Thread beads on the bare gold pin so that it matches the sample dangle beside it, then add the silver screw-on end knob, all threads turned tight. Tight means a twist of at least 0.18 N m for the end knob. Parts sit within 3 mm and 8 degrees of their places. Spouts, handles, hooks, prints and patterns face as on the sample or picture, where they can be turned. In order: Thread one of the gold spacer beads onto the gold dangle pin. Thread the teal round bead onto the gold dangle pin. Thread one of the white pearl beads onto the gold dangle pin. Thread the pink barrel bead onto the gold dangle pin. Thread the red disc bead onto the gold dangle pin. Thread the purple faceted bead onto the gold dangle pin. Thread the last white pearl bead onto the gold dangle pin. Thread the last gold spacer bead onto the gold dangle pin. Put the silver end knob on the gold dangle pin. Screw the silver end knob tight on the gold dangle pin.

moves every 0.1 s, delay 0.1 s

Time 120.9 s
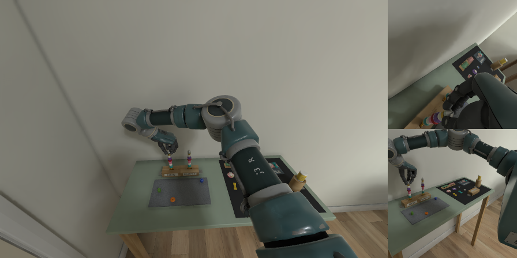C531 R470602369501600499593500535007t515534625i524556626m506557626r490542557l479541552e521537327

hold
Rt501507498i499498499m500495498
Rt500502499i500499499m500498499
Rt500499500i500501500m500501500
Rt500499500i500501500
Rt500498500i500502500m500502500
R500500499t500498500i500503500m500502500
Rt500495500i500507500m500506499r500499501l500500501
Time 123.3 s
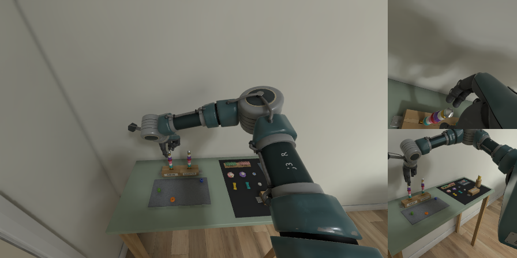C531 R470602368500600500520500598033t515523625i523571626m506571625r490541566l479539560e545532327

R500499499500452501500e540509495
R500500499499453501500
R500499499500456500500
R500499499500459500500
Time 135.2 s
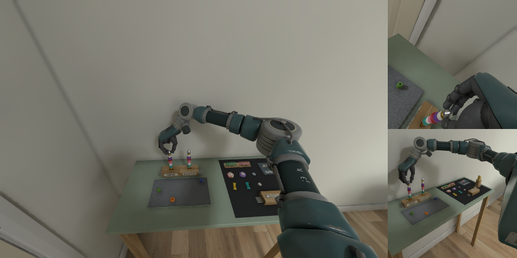C531 R470602369500600500400500490011t515531625i524558626m506555626r491540566l479540559e562553328

Rt501511498i499494499m500499498r500500498l500500499
Rr500500497l500500497
Rm500498498
Ri499494498m500496498r500500497
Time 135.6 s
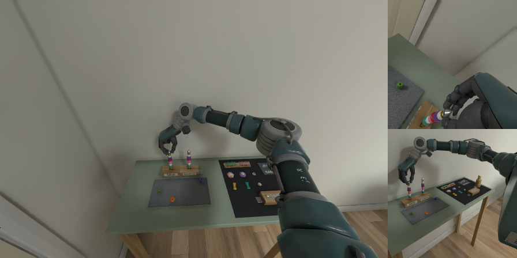C531 R470602369500600500400500490008t515533625i524557626m506555625r491540564l479540558e562553328

Rr499500497l501500498
Rl501501498
Rr500500497l500501498
R500500498500501500500
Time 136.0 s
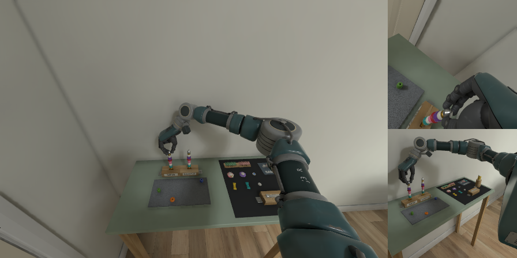C531 R470602369500600500400500490008t515533625i524557626m507555625r490540561l479540555e562554328

R500500498500507500500r500501497l500500498
R500499499501515499500
R500499499501527499500m499497499l500501498e512486495
R499500498501536500500
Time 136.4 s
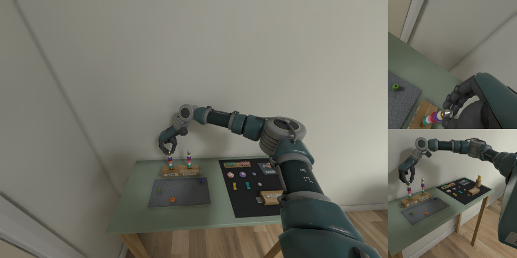C531 R470602369501600500400501506008t514533625i524557626m507555625r490541558l479540553e564552328

R499500497500539500500r500501499e507476494
R499500498500539500500t503509497i498494498
R499500498500539500500r500501499l500500499
R499500498501539500500r499501499e493493501
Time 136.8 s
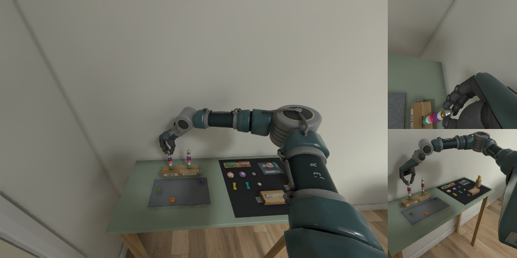C531 R470602369501600500418501557007t514533624i524557626m506555625r490542557l478541552e567543325

R499499498501541500500
R498499498500545500500t503510497i499493497m500496498
R498499498500547500500t503511497i498492497
R498499498501548500500m500495498e461493507
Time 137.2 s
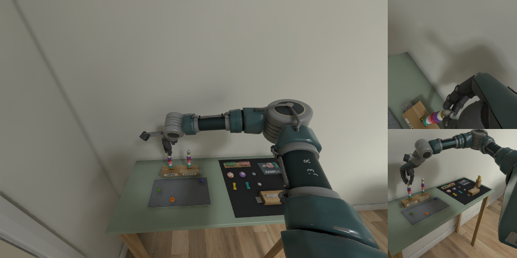C531 R470603368500600499466501594007t514533624i524556626m506555625r489543556l478541551e561539326

R498499499501548500500
R498499499500548500500m500496498e454495504
R498499498500548499500e452495501
R499499497500549499500e451499500
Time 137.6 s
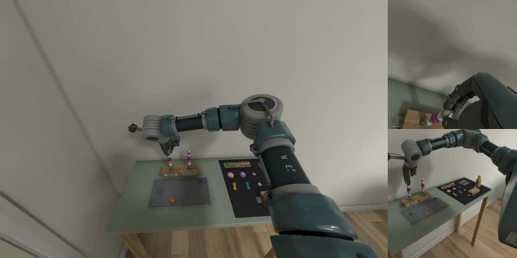C531 R470603369499600500533500594007t514533624i524556626m506554625r489543556l478541551e545537329

R499499498500548500500
R499499498500545500500e461510499
R499499498500538500500t503510498i499493498m500497499e467504496
R499499498500527500500t503508498i499494498m500498499
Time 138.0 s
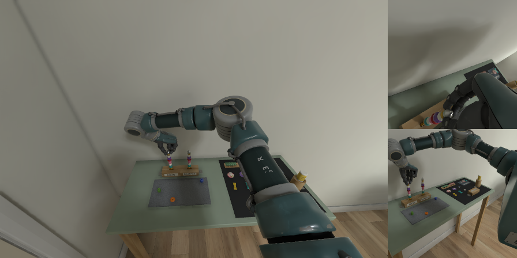C531 R470603368500600500584500554007t514533624i524556626m506554625r489543556l478541551e528538328

R499499498500516500500
hold
hold
Rt502507498i499495498
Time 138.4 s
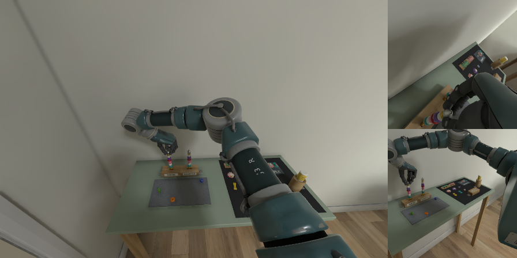C531 R470603368500600500593500535008t515533625i524556626m506555625r489543556l478541551e521539327

Rt501503499i499498499m500499499
Rt500499500i500501500m500501500
Rt500499500i500501500
Rt500498500i500502500m500502500
Rt500498500i500502500m500503500
Rt500496500i500505500m500506500
Rt501495500i500508500m500509500r501498503l501499504
Rt501498500r500498506l500499503
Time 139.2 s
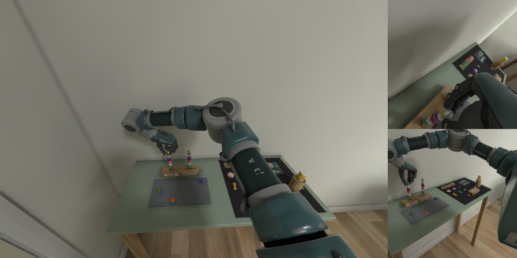C531 R470603368500600500593500536015t514529625i524560626m506559625r489543556l478541551e521539327

Rr500499505l501498506
Rr500500503l500500503
Rr500500502l500500503
Rr500500502l500500502
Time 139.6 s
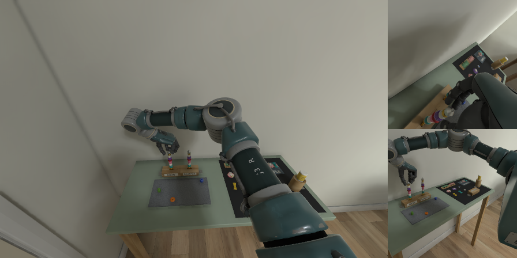C531 R470603368500600500593500536024t515527625i524567626m506566625r490541562l478540556e521539327

R500499499500496500500r500500502
R500499499499490500500r500500502
R500499499499478500500r500500502l501500501
R500499499500466500500r500500502e524489501
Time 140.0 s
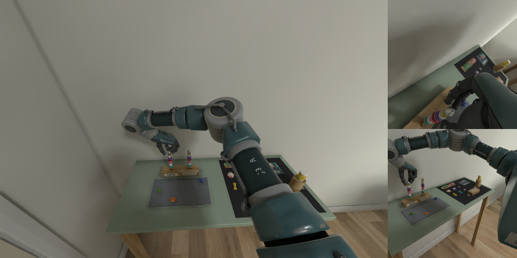C531 R470603368500600500591500542024t515527625i524567626m506566625r490541564l478540558e523539327

R500499498500458500500
R501499498500455500500l500499501
R501500499500454500500e542496500
R500499499500453501500
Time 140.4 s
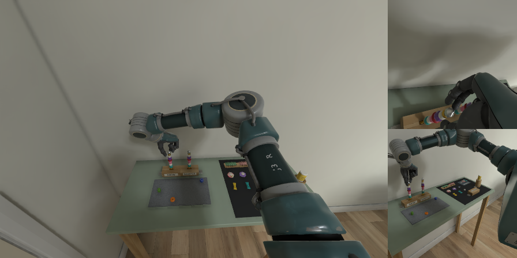C531 R470603368501600499554500584024t515527625i524567626m506566625r490541566l479539559e535535328

R500500499500452501500e544502497
R500499499500452500500
R500499499500453500500
R500500499499453501500e536512495
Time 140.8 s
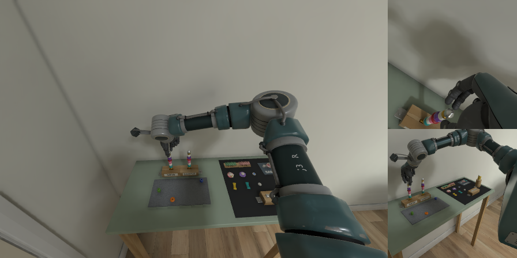C531 R470602368501600500488500599024t515527625i524567626m506566625r490541566l478539560e553535327

R501500500499456501500
R501500500500459501500
R500500500500460501500
R500499500500461500500
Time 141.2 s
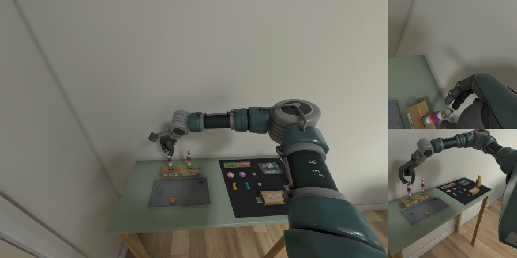C531 R470603368501600499431501572024t515527625i524567626m506566625r490541566l478539560e565540325

R500499500500462500500e502527504
R500500499500461500500
R500501499499460500500
R499499499500468501500
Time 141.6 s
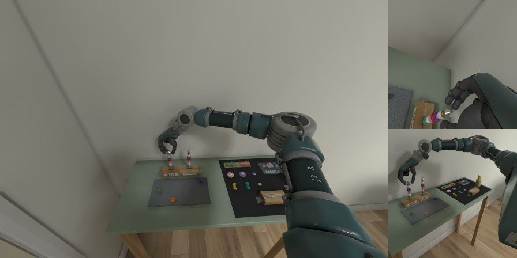C531 R470602369501600500403501524024t515527625i524567626m506566625r490541566l478539560e567549326

R499499498500479501500
R500499498500489500500
hold
hold
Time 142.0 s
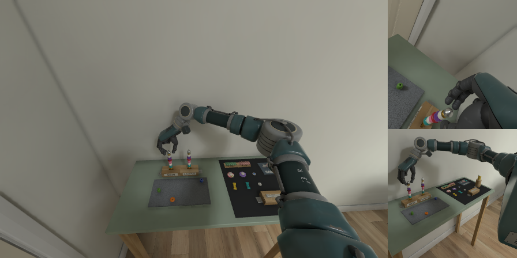C531 R471602369500600499400500491024t515527625i524567626m506566625r490541566l478539560e562554328

Rt500503500i499496500m500498500
Rt500506500i499494500m500495500
Ri500494500
Rt500505500i500493500m500495500
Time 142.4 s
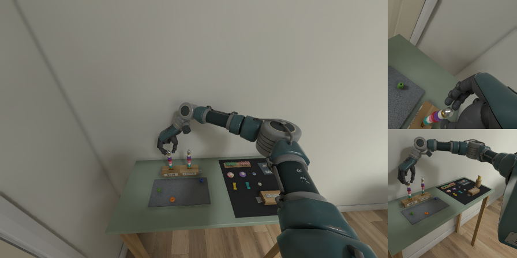C531 R471602369500600499400500490019t515529625i524564626m506564625r490541566l478539560e562554328

Rt500505500i500494500m500495500
Rt500505500i500493500m500495500
Rt500500499i500499499m500495500
Rt500504499i499496499m500499500
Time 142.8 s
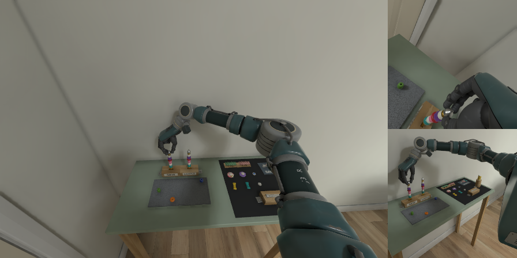C531 R470602369500600499400500490010t515533625i524558627m506558625r490541566l478539560e562554328

Rt501509497i499495498m500498499r500500499l501501499
Rt501514496i499493498m500497498r500500497l501500497
Rt501515495i499492497m499496497
R500500498501505500500t501514496i498492497m499495497r500500497l501500497
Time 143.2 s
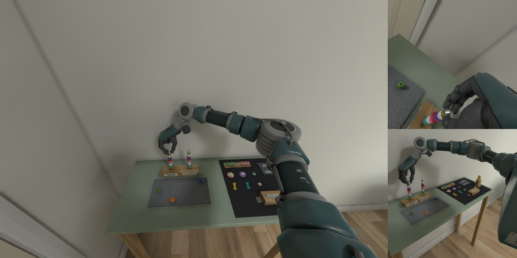C531 R470602369500600499400500490008t515534625i524557626m507557626r490541565l479539559e562554328

R500500498501512500500t502513496r500500497l501501497
R500499498501524500500i498492497
R500499499501534499500r500500497l500500498e513481494
R499499498501539500500r500501497l500500498
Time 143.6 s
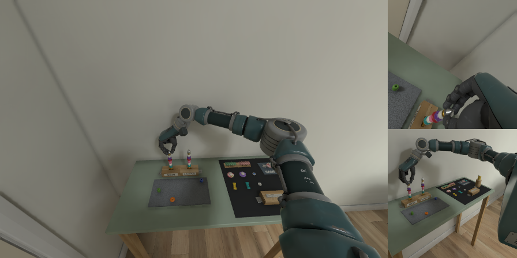C531 R471602369500600500400500508007t514535624i524557626m506557625r490541561l479540555e565553327

R498499498501540500500
R498499498500541501500t505512497r500501497l500501498
R499499498500542500500e493492501
R499499498501543500500
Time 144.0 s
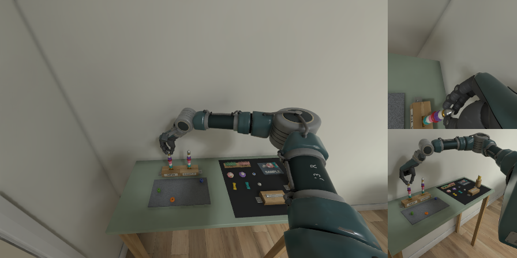C531 R470603368501600500421500561006t513536624i525556626m506557625r490541558l479540553e567544325

R499499499501545500500r499501499l500501499
R498499499501547500500
R498499499501548500500e463492507
R498499499501548500500
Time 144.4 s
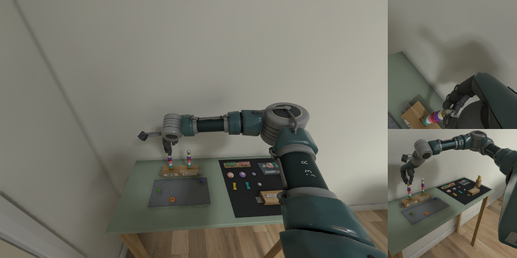C531 R470603368500600500472500596006t514536624i525556626m506557625r490542556l478541552e559542327

R499499499500548500500
R499500498500548500500e455495502
R499500498500549500500
R499499498500548499500e455502499
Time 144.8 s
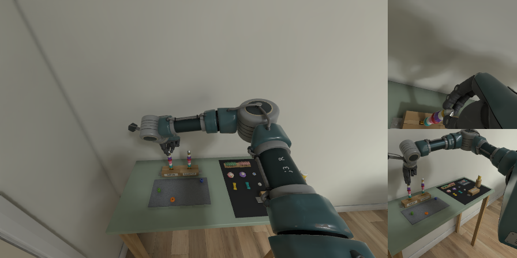C531 R470603368500600501540500592006t514536624i525556626m506557625r489542556l478541551e541539329

R499500498499545499500t505512496i497492497r500501499e456499496
R499499499500539500500e463496494
R499499498501528500500t505511496
R500499498500517500500t505509498i498493498m500497499
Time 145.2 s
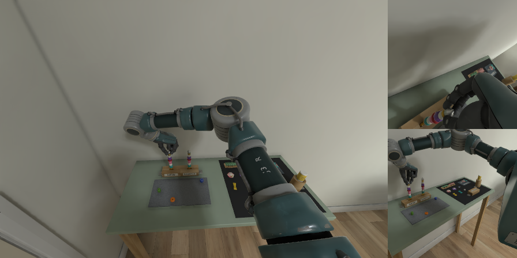C531 R470603369500600500587500549006t514536624i524557626m506557625r490543556l478541551e525538328

R500499498500508500500
R500499499
hold
hold
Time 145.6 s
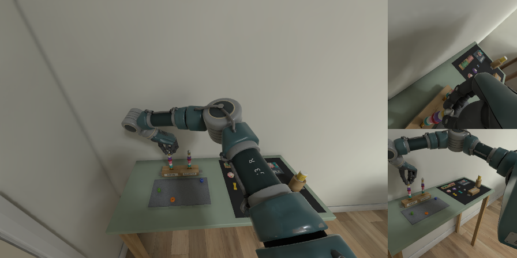C531 R470603368500600501594499535007t515535625i524558626m506557625r490543556l478541551e521540327

Rt502506498i499495498m500498499
Rt500501500i500499500m500499500
Rt500499500i500501500m500501500
Rt500499500i500502500m500502500
Rt500498500i499502500m500503500
Rt500497500i499502500m500503500
Rt500494500i500508500m500507500r500499502l500500502
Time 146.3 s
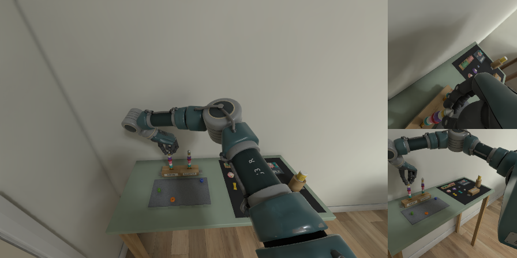C531 R470603368500600501594499535011t515533625i524560626m506559625r490543556l478541551e521540327

Rt500494499i500507499m500507500r501497503l500499504
Ri500505499r500498506l500499503
Rm501502500r500499504l501498505
Rr500500503l500500503
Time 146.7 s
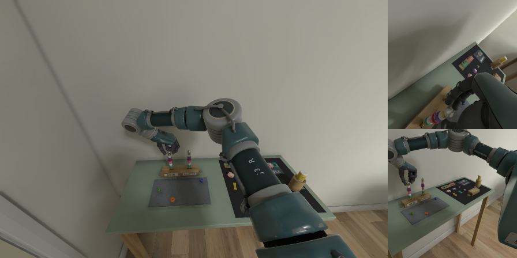C531 R470603369500600501594499535024t515528624i524567626m506566625r490540559l478541554e521540327

Rr500500502
R500500499500498500500r500500502l500500502
R500500499499493500500r500500502
R500499499499485500500r500500502e509493500
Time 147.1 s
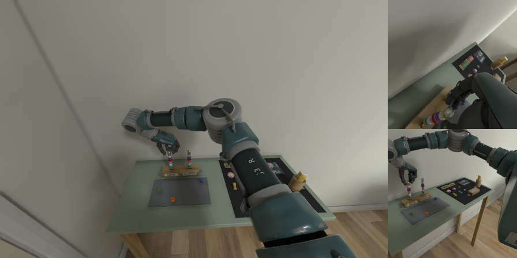C531 R470603369500600501593500536025t515527624i523567625m507567625r490540563l478540558e522540328

R500499498500473500500r500500502l501500501
R500499498500463500500r500500502
R501499498500457500500l501499501
R500499499500454501500e540492500
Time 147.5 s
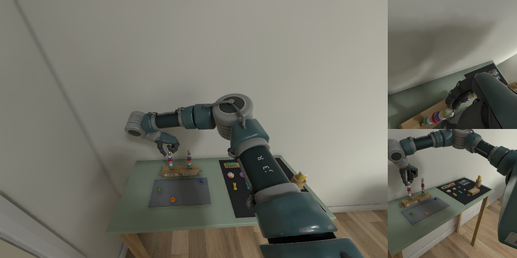C531 R470603368500600500575500567025t515527624i523567625m507567625r490540565l479540559e529536328

R500499499500453501500i500499500
R500499499500453500500
R500500499500453500500e543503496
R500500499500452500500
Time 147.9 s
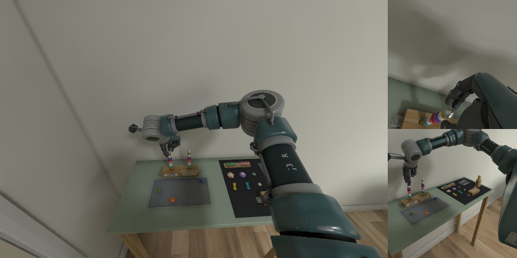C531 R470603368500600500516500599025t515527624i523566625m507567625r490540566l479539560e546534328

R500499499500452500500
R500499499499454501500e533512495
R500499500499457501500
R500500500500459501500
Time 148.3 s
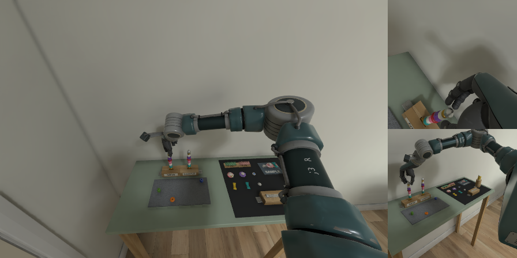C531 R470603368501600500450501586024t515527624i523566625m507567625r490540566l479539560e562537326

R500500500500461500500
R500499500500461500500
R500500499500461500500e500530505
R500501499500460500500
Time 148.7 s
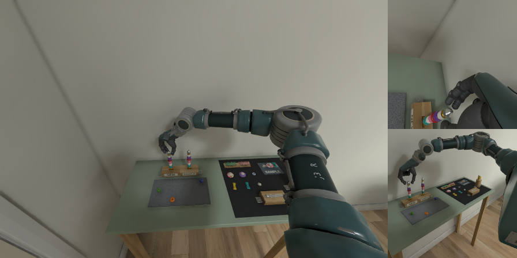C531 R470603369501600500411501545024t515527624i523566625m507567625r490540566l479539560e567544325

R500500499500463501500
R499499499500472501500
R499499498500483500500
hold
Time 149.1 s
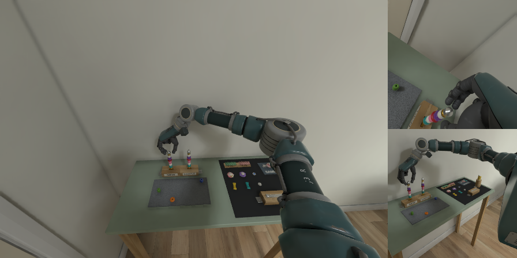C531 R471602369500600500400500497024t515527624i523566625m507567625r490540566l479539560e563554328

R500499498500498500500
hold
hold
Rt500503500i500495500m500496500
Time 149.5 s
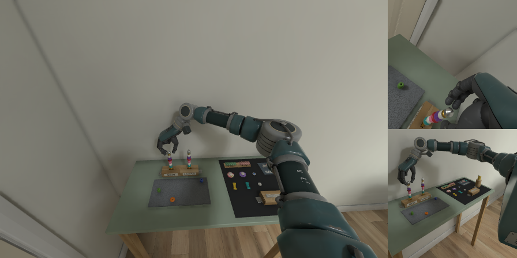C531 R471602369500600500401500490024t515527624i523566625m507567625r490540566l479539560e562555328

Rt500504500m500495500
Ri500495500m500495500
Rt500503500i500494500m500495500
Rt500503500i500495500m500495500
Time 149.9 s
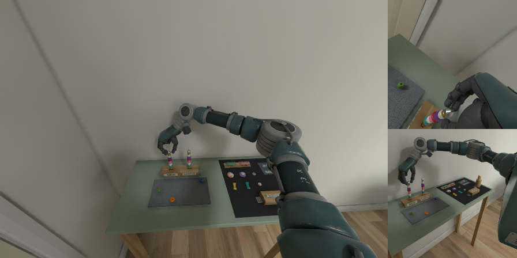C531 R471602369500600500401500490017t515530624i523561626m507562625r490540566l479539560e562555328

Rt500503500i500494500m500495500
Rt500501500i500499499m500495500
Rt500499500m500495500
Rt500501500i500498499m500499500
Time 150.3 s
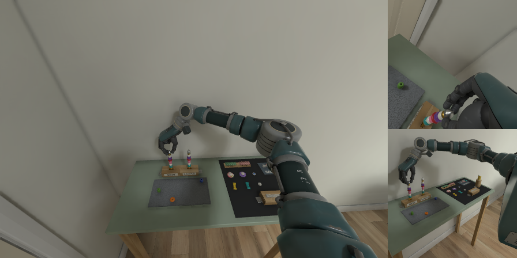C531 R471602369500600500401500490010t515531624i524557626m507557625r490540566l479539560e562555328

Rt501506499i500495500m500499499l500500499
Rt501511497i499494499m499498498r500500497l500500497
Rt501508498i499495499l501500497
R499500499500502500500t501508498r500500497
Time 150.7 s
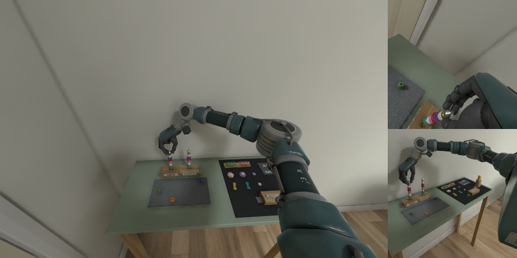C531 R471602369500600500401500490009t515532624i524556626m507556625r490540565l479539559e562555328

R499500499501508499500i499495498r500500497l501501497
R500499499501517499500
R501499498501528499500r500500497e514484494
R500500498501537500500r500500497l500500498
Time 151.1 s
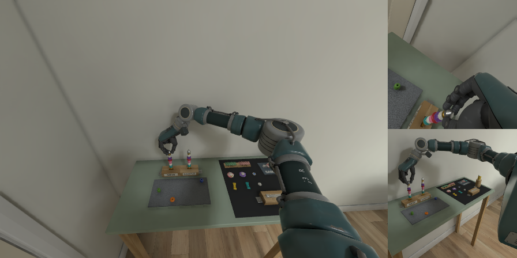C531 R470602369501600500400501502008t514533624i524555625m506556625r490540561l479540555e564553328

R499499498501540500500
R499499498500540501500t502508498m500497499r500501498l500500498
R499500498500541500500t502509497i498495498m500496498r500501498l500501498
R499500498500542500500t502508498m500497499e489494503
